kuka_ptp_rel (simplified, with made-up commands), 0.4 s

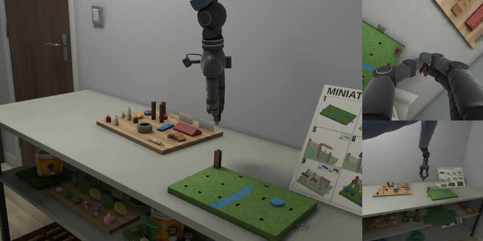R joints 21 120 -47 91 -56 27 66, 417 -972 175, 15 -2 -99, 94 31 14, 0, tips 0 -11 176, 15 2 175, -15 17 178. Torso joints 608. Base. Camera -589 -1389 475, 85 44 -30, 47 -88 2

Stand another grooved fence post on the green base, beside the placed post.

PTP_REL {A1 1.14, A2 -0.91, A3 -8.12, A4 -7.58, A5 3.74, A6 3.78, A7 -8.40}
SET_middle({middle_x 0.0, middle_y -1.1, middle_z -1.1})
